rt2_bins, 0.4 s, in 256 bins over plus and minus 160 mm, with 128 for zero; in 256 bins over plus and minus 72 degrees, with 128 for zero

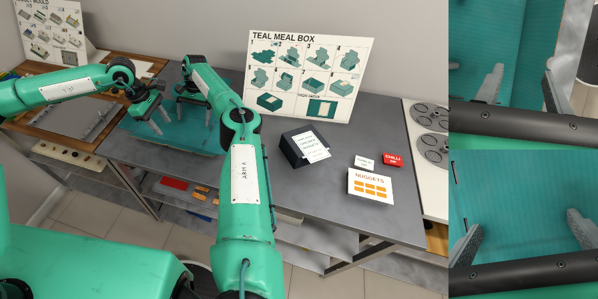R 697 13 878, -40 7 -92, 16 99 0, 110. L 577 78 964, -4 -34 -94, -99 15 -1, 50. Base. Camera 103 -235 1521, 58 13 -80, 17 -99 -3

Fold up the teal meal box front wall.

0 128 128 128 128 128 128 0 129 127 100 128 129 128 22 128 128 128
